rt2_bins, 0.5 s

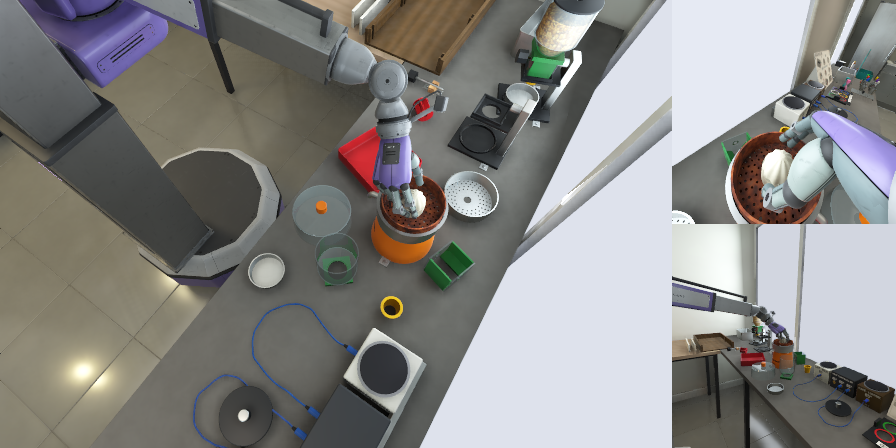R 102 -786 190, 12 -44 -89, -97 -26 0, 64, tips 15 8 122, 24 87 123, 6 87 123, -9 31 79, -18 32 70. Base. Camera -296 -878 849, 35 26 -90, 56 -83 -2

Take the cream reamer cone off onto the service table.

0 128 128 114 128 128 128 79 128 128 128 128 128 128 128 128 128 128 128 128 128 128 128 128 128 128
